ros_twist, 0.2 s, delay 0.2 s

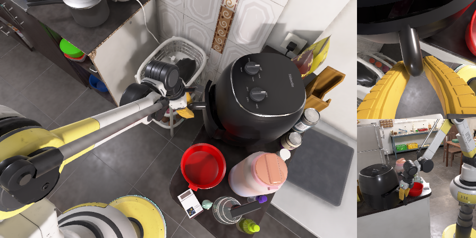R 440 -408 98, -3 -34 -94, -100 10 0, 23. Camera 112 -307 862, 36 -7 -93, -14 -99 2

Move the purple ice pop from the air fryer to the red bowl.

twist: {linear: {x: 0.016, y: 0.209, z: 0.000}, angular: {x: 0.00, y: 0.00, z: 0.00}}
gripper: {position: 0.004}
